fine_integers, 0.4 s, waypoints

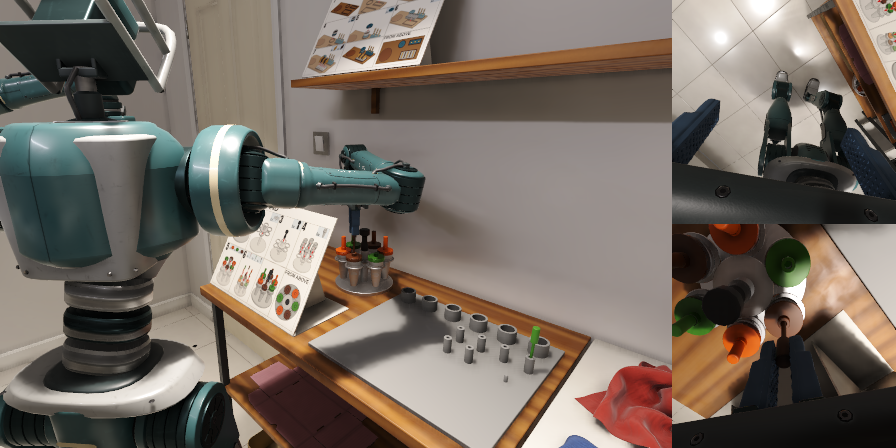R 482 -395 192, 0 0 -100, -95 -32 0, 12. L 309 170 389, 0 0 -100, 0 -100 0, 110. Base. Camera -552 -432 511, 96 8 -28, 8 -100 -1
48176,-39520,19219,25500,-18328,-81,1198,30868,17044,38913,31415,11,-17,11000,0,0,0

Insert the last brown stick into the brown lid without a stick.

48091,-39629,14970,25503,-18336,-70,16,30872,17030,38911,31417,9,-18,11000,-4,-2,0
